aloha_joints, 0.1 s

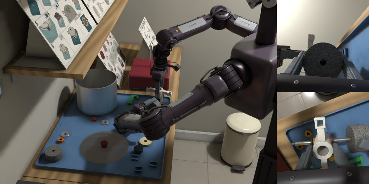R joints 106 -8 -111 69 -73 23 146, 497 93 134, 0 1 -100, -37 93 0, 41. L joints 42 62 -75 82 -20 69 127, 460 174 84, 1 -100 -1, 0 1 -100, 72. Torso joints 765. Base. Camera -435 1202 1008, 59 -61 -52, -72 -70 1
[0.739, 1.085, -1.308, 1.439, -0.350, 1.201, 2.210, 0.65, 1.848, -0.147, -1.933, 1.201, -1.279, 0.393, 2.548, 0.38, 0.765, 0.000, 0.000, 0.000]

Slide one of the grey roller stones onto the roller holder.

[0.739, 1.064, -1.299, 1.440, -0.352, 1.179, 2.216, 0.56, 1.850, -0.146, -1.932, 1.203, -1.279, 0.393, 2.548, 0.29, 0.765, 0.000, 0.000, 0.000]
